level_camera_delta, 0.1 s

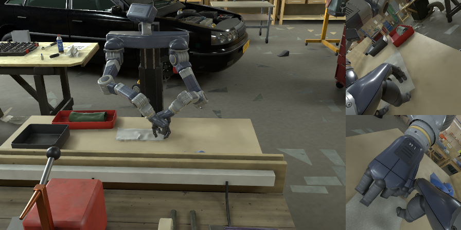R -78 904 1656, -5 100 1, 100 5 -6, 32, tips 15 23 124, 24 70 125, 6 71 125, -9 40 66, -21 39 59. L -73 905 1747, -10 99 0, 99 10 -5, 33, tips 15 -23 125, 24 -71 125, 6 -71 125, -10 -40 67, -22 -39 60. Base. Camera 1744, 0 43 90, 100 1 0

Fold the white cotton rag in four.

R500502500500500500501t500499500i500500501m500501500r500500500l500500500 L500502500500500500501t500500500i500499500m500499500r500500500l500500500
